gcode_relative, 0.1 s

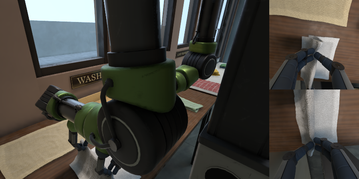R 164 150 100, -1 1 -100, -3 -100 -1, 0, tips 0 -10 145, 12 7 147, -12 8 146. L 328 146 100, 0 0 -100, -3 -100 0, 0, tips 0 8 145, 12 -7 147, -12 -8 147. Base. Camera -102 370 546, 58 -71 -41, -76 -64 4

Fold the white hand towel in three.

T1 G91 G1 X-0.5 Y-6.1 Z-3.2
T2 G91 G1 X-0.1 Y-6.1 Z-3.7
